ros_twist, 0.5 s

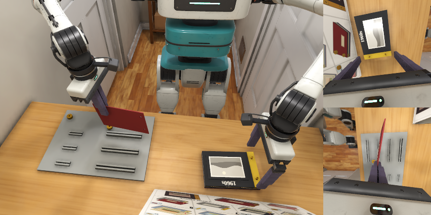R 469 -302 149, -6 8 -100, 98 -20 -7, 2. L 572 176 61, 1 -2 -100, -100 -3 -1, 128. Base. Camera 902 -75 686, -65 -7 -76, -8 100 -2

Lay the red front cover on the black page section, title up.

right_twist: {linear: {x: 0.013, y: 0.051, z: 0.059}, angular: {x: 0.43, y: 0.40, z: -1.01}}
right_gripper: {position: 0.000}
left_twist: {linear: {x: 0.004, y: -0.188, z: 0.120}, angular: {x: -0.33, y: -0.35, z: -0.83}}
left_gripper: {position: 0.128}
cmd_vel: {linear: {x: 0.000, y: 0.000}, angular: {z: 0.000}}
